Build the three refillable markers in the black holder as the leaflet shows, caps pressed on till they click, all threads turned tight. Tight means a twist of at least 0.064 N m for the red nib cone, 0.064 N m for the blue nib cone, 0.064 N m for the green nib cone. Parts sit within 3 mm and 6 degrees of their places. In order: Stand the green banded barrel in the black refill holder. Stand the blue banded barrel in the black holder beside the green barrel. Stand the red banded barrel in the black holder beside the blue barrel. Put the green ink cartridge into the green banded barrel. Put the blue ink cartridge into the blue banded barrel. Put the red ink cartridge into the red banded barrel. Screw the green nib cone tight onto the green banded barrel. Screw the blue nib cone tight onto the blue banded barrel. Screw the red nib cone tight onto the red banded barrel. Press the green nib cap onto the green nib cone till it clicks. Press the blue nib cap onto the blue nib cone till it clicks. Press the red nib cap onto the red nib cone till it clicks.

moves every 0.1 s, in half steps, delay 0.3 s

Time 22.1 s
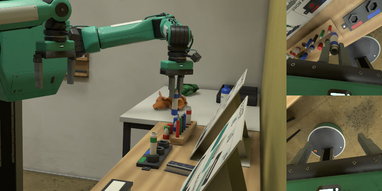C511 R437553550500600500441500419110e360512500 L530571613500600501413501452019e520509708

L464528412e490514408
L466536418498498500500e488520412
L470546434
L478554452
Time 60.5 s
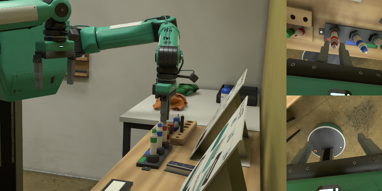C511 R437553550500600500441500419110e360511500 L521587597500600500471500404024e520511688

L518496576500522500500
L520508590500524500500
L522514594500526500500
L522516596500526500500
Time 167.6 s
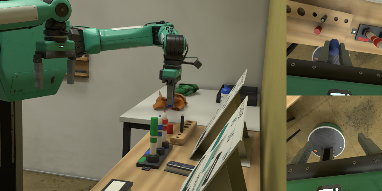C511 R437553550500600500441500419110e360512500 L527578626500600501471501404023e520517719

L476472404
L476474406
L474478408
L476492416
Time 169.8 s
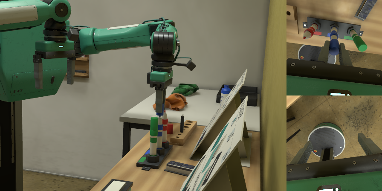C511 R437553550500600500441500419110e360512500 L516576578500600500471500404023e518515671

L500518502
L500512502
L498514502
L500514502
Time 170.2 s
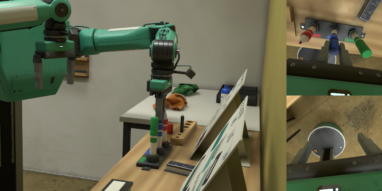C511 R437553550500600500441500419110e360512500 L516582578500600500471500404023e518518671

L500514502
L500512502
L500506502
L500502502
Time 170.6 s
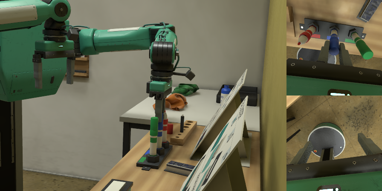C511 R437553550500600500441500419110e360512500 L516583578500600500471500404023e518519671

L500498502
L500496502
hold
hold
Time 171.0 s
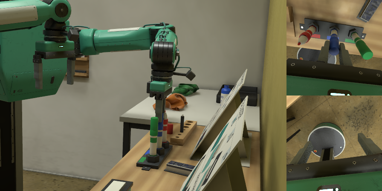C511 R437553550500600500441500419110e360512500 L516583578500600500471500404023e518519671

hold
hold
L500498504
hold
L500498504
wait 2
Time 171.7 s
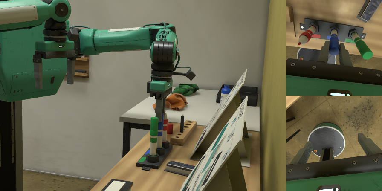C511 R437553550500600500441500419110e360512500 L516583578500600500471500404023e518519671

L500498502500500500511
hold
hold
hold
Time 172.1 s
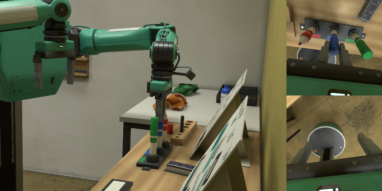C511 R437553550500600500441500419110e360512500 L516583579500600500471500404023e518519672

L498496502
L498486502
L498472504e498484498
L500454508e496470500
L502442516e498470510
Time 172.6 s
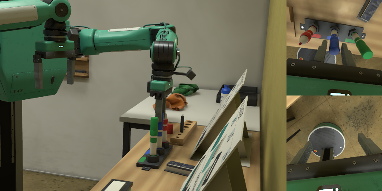C511 R437553550500600500441500419110e360512500 L516582578500600500471500404034e518518672

L508460544
L514484572
L518502592500500500500
L520508600
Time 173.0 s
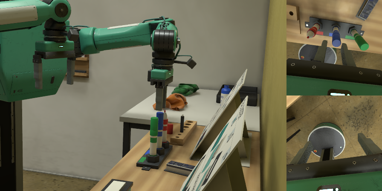C511 R437553550500600500441500419110e360512500 L517572581500600500471500404034e518513673

L520512602e508504594
L520512602
L520512600
L520518600
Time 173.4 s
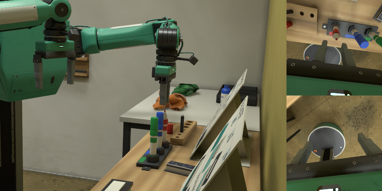C511 R437553550500600500441500419110e360512500 L521573601500600499471500404034e521514692

L520524598
L518532596
L516544588e484520576
L516556578
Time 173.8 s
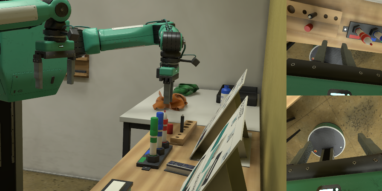C511 R437553550500600500441500419110e360512500 L525577623500600500471500404034e521516714

L512566560
L506570540
L504554518
L500534506
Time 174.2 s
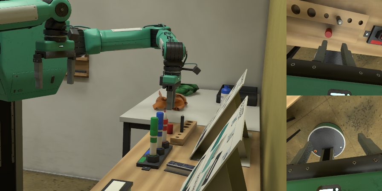C511 R437553550500600500441500419110e360511500 L529588642500600500471500404034e517521732

L498514500
hold
hold
L498498502
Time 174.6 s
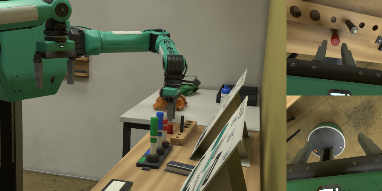C511 R437553550500600500441500419110e360512500 L530599645500600500471500404034e516526736

hold
L498502500
L496510496
L496524496
L498538498e506510484
L498540500e504508486
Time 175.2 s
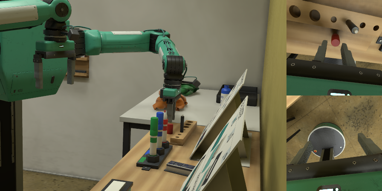C511 R437553550500600500441500419110e360512500 L530600645500600500471500404034e516527736

L498528500
L498514502
L500502500
hold
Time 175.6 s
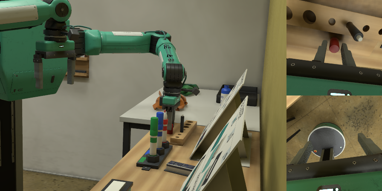C511 R437553550500600500441500419110e360511500 L529608645500600500471500404034e517528734

L498498500
L498498500500500500480
hold
hold
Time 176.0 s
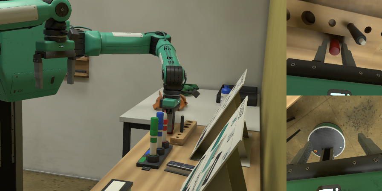C511 R437553550500600500441500419110e360512500 L530609645500600500471500404034e517529734

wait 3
L498496500
L498484500
L498468500
L498444502
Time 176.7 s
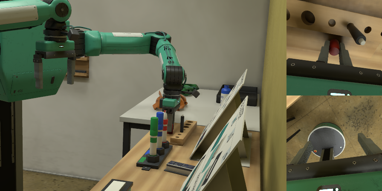C511 R437553550500600500441500419110e360512500 L530609645500600500471500404023e517529734

L496422498
L494408482
L490408462e510462464
L486420440e516462438
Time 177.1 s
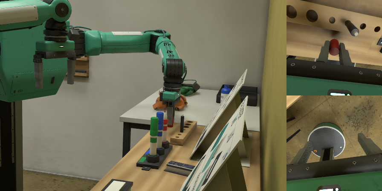C511 R437553550500600500441500419110e360512500 L529600645500600500471500404023e516527735

L484434422e518464422
L482450410e518474410
L480458404500500498500e516480400
L478466402e510480398
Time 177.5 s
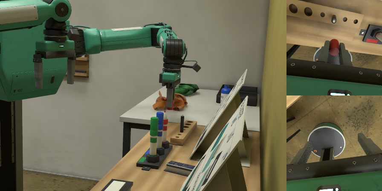C511 R437553550500600500441500419110e360512500 L527580632500600500471500404023e519518724

L480472402
L480480408
L482488418
L488502444
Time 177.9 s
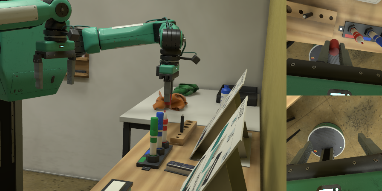C511 R437553550500600500441500419110e360511500 L524573613501600501471501404023e521514708

L494510470
L498508490
hold
hold
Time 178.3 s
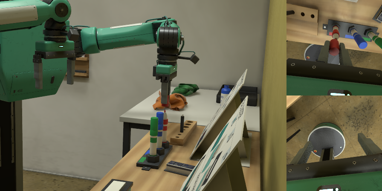C511 R437553550500600500441500419110e360512500 L521572597500600501471501404023e521513691

hold
L498502504
L500506504
L500508504
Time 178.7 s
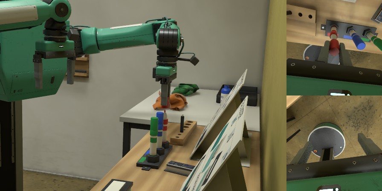C511 R437553550500600500441500419110e360512500 L521573596501600500471500404023e521514689

L500512504
L498520504e500504494
L498526502
L498526500
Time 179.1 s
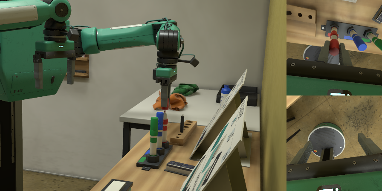C511 R437553550500600500441500419110e360512500 L521575596501600500471500404023e521515689

L500526502
L500522502
L500516502
L498512502
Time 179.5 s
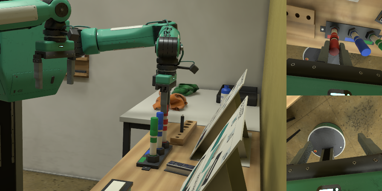C511 R437553550500600500441500419110e360512500 L521581597501600500471501404023e521516689

L498516502
hold
hold
L500510502
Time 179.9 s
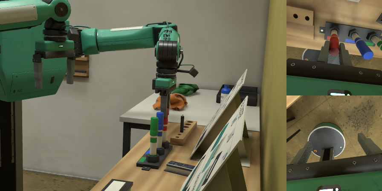C511 R437553550500600500441500419110e360512500 L521583597501600500471500404023e522518689

L500506504
L500502504
L500498502
hold
L498498502
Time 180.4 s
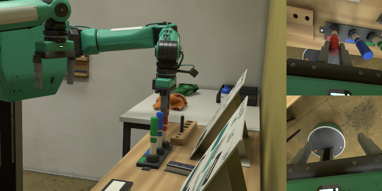C511 R437553550500600500441500419110e360512500 L521583596501600500471500404023e522518689

hold
hold
L500498502500500500511
hold
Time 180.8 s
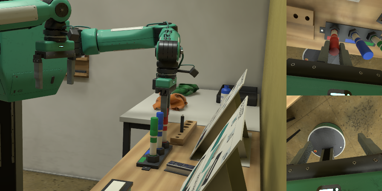C511 R437553550500600500441500419110e360512500 L521583597501600500471500404023e522518689

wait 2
L498496502
L498486502
L498472502500500500540
L498450502500500500540
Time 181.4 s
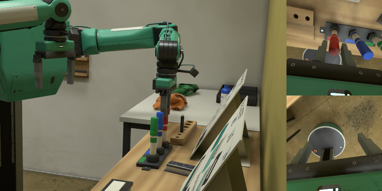C511 R437553550500600500441500419110e360512500 L521583597501600500471500404034e522518689

L494432502500500500540e494464498
L474426508500500500520e494462502
L452434516e494466508
L438456520e496478510
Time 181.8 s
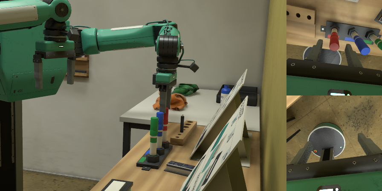C511 R437553550500600500441500419110e360512500 L521575597500600500471500404076e521513690

L434474522
L448486518
L468492510
L484496506
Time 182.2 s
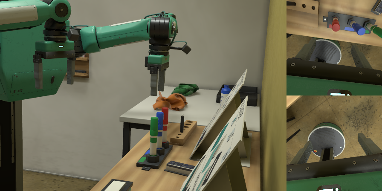C511 R437553550500600500441500419110e360512500 L512563599501600500471500404085e520508692

hold
hold
hold
hold
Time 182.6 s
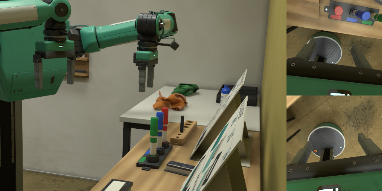C511 R437553550500600500441500419110e360512500 L504561601501600500471500404085e520507693

L498500500
hold
hold
hold
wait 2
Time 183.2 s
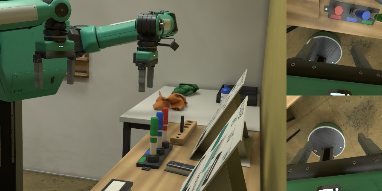C511 R437553550500600500441500419110e360512500 L504562601500600500471500404085e520507693

hold
hold
hold
hold
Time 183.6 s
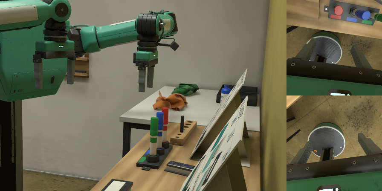C511 R437553550500600500441500419110e360512500 L504562601500600500471500404085e520507693

hold
hold
hold
hold
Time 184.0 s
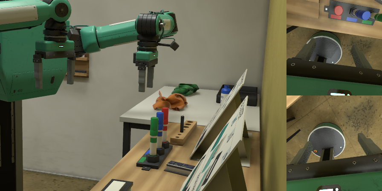C511 R437553550500600500441500419110e360512500 L504562601500600500471500404085e520507693

done
